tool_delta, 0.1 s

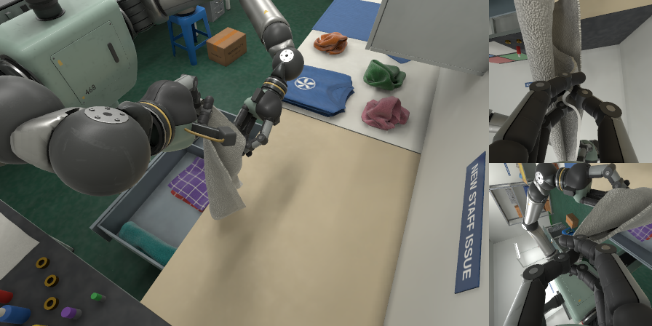R -95 290 340, 15 50 85, -19 86 -47, 0, tips 0 3 139, 23 -6 141, 0 19 150, -23 -4 141. L -27 480 393, -50 43 -75, 76 -19 -62, 0, tips 0 6 145, 23 10 141, 0 -10 149, -23 8 142. Base. Camera 1592, -4 81 59, 100 4 0

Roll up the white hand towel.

R503502500500509507500t500511493i500500500m500476491r500500500 L501499491496506500500t500477486i500501500m500521491r500503499 B500500500
